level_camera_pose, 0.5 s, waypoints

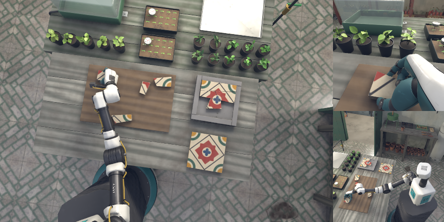R -368 1195 329, -57 80 17, 27 -2 96, 30, tips 15 15 124, 15 77 125, 6 44 69, -10 40 62, -21 40 56. Base. Camera 2042, 0 99 10, 100 0 0
R408799332443580517527498596030t500500500i500500500m500500500r500500500l500500500 B500500500

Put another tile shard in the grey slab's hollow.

R408795332442580518527498596016t501520497i502480496m500500494r500501496l499501496
